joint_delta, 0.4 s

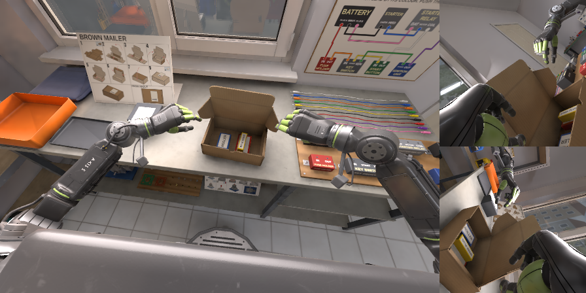R joints 10 52 -13 125 79 -44 -61, 453 -164 184, 66 23 -71, 7 93 37, 16, tips 15 25 125, 15 68 125, 6 44 74, -10 40 66, -21 39 60. L joints 9 45 -18 109 -66 35 102, 470 133 159, 51 -58 -64, -20 64 -74, 19, tips 15 -24 124, 15 -71 126, 6 -44 74, -10 -41 65, -22 -39 60. Torso joints 396. Base. Head 6 56. Camera 92 7 593, 56 6 -83, 10 -100 0

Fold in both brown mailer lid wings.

R503490490485503510468500t500500500i500501500m499500500r500500499l500500500 L569516482485457577447499t501500500i500500500m500500500r500500500l500500500 B500500500 E501500
